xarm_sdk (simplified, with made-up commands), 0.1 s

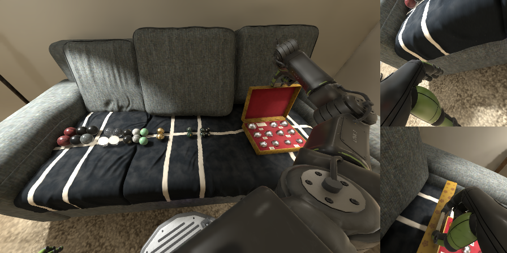R 406 -759 265, 31 -16 -94, -42 -91 2, 21, tips 16 22 124, 15 71 125, 6 44 63, -10 41 57, -22 41 52. L 264 349 -26, 0 0 -100, -100 0 0, 96, tips 15 12 123, 21 -106 124, 4 -106 125, -13 -107 122, -28 -104 102. Base. Head -30 45. Camera 89 -42 580, 61 -35 -71, -50 -87 0
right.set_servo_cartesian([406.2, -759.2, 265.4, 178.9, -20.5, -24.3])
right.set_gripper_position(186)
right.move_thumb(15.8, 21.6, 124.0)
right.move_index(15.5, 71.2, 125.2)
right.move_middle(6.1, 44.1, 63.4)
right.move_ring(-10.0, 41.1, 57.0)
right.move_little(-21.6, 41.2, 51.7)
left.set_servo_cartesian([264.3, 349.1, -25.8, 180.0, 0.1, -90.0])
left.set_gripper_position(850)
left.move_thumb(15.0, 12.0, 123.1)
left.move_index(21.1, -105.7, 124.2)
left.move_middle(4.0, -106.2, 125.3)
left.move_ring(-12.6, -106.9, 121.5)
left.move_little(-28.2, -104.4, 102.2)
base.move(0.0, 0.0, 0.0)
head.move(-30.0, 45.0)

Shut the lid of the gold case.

right.set_servo_cartesian([385.7, -750.2, 267.5, 179.1, -20.0, -24.4])
right.set_gripper_position(53)
right.move_thumb(16.8, 37.2, 120.5)
right.move_index(17.0, 55.8, 121.7)
right.move_middle(6.0, 44.0, 63.4)
right.move_ring(-10.2, 41.3, 56.9)
right.move_little(-21.4, 41.6, 51.2)
left.set_servo_cartesian([264.0, 349.1, -25.7, 180.0, 0.1, -90.0])
base.move(0.1, 0.2, 0.0)
